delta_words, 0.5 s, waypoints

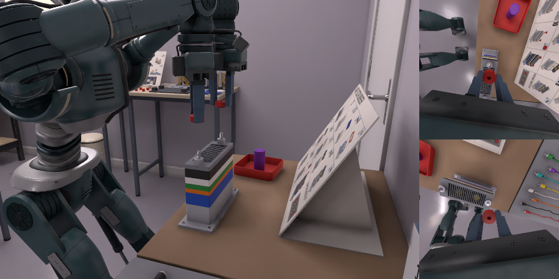R -26 144 630, -1 100 0, 18 0 -98, 28. L 26 144 775, -1 100 1, 90 1 -44, 28. Base. Camera 393, 0 30 95, 100 1 0

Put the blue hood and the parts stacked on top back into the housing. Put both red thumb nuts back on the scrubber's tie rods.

R right 2 down 24 away 4 ccw 5 close 7 L left 1 down 24 near 6 tipaway 0 close 8 B500500500
